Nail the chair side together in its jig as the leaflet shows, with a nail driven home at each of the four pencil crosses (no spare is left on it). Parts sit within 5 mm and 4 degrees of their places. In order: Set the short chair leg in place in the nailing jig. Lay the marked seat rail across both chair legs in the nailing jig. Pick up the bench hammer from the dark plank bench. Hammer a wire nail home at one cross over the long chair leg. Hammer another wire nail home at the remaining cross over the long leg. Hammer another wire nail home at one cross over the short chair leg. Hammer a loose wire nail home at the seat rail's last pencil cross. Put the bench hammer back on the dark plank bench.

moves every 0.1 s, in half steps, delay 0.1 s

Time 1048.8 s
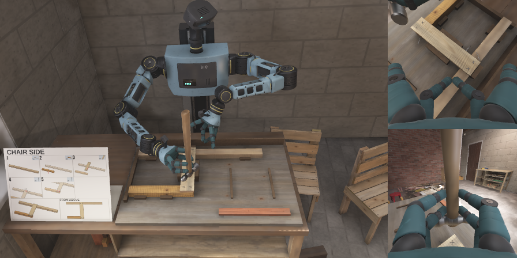C538 R476728479577499436436499423016t518484630i519516631m481517631r481483630e399732583 L491738529454582466441500581112t519591616i519409617m481492631r481508631e589691573

L493502505504480498500
L486502507507466498500
L481504507511454496500
L478504507511446496500
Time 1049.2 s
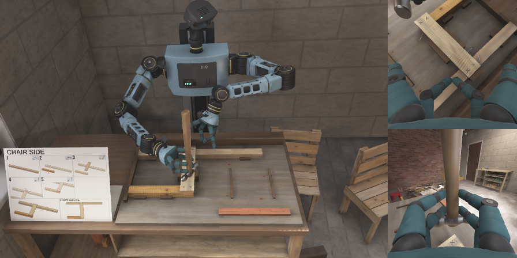C538 R476728479577499436436499423016t518484630i519516631m481517631r481483630e399732583 L489739530461584462427497568112t519591616i519409617m481492631r481508631e584689570

L479506506511444496500
L478506507511442496500
L478506507513442498500
L478504507513442498500
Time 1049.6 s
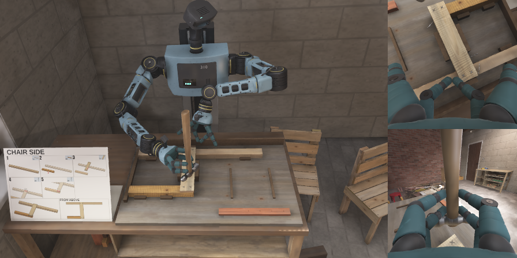C538 R476728479577499436436499423016t518484630i519516631m481517631r481483630e399732583 L486740530476587458409495542112t519591616i519409617m481492631r481508631e576687567

L479504506513444498500
L479504506513444498500
Rt501525487m500463477 L479506506511444496500
L479506506512444495500e430492490
